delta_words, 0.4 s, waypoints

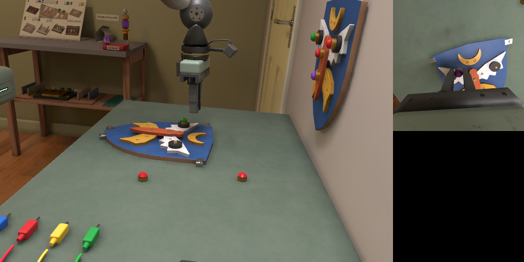R 12 248 818, 5 100 -1, -25 0 -97, 19. Camera 332, 2 36 93, 100 -6 0

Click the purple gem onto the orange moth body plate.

R left 96 down 6 near 25 cw 1 tipleft 1 close 2
